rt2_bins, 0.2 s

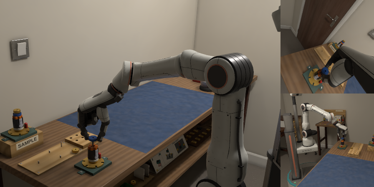R 451 -363 130, 3 -2 -100, 97 -25 3, 16, tips 22 38 177, 22 88 178, 10 64 89, -14 62 79, -31 59 72. Base. Camera 380 789 703, -9 -94 -33, -100 8 3

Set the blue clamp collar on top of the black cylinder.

0 127 128 126 128 128 128 253 128 128 128 128 128 128 128 128 128 128 128 128 128 128 128 128 128 128
